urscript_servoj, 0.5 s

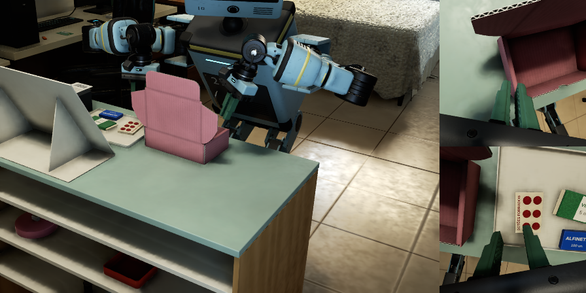R joints 132 35 -77 108 97 -103 50, 494 -139 106, 7 1 -100, 41 -91 2, 29. L joints 133 50 -74 112 102 -88 38, 504 176 139, 15 -30 -94, -46 -86 20, 8. Torso joints 260. Base. Camera 1739 851 726, -78 -44 -44, -50 86 3
servoj([2.3058, 0.6115, -1.3435, 1.8880, 1.6861, -1.7921, 0.8718]) # right
rq_move(188) # right
servoj([2.3257, 0.8714, -1.2943, 1.9519, 1.7883, -1.5414, 0.6628]) # left
rq_move(236) # left
set_torso([0.260])
set_base([0.000, 0.000, 0.0000])

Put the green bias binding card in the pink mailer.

servoj([2.2757, 0.7204, -1.3222, 1.8575, 1.6803, -1.8119, 0.3541]) # right
rq_move(156) # right
servoj([2.2719, 0.9383, -1.1951, 1.9233, 1.8655, -1.4668, 0.2375]) # left
rq_move(223) # left
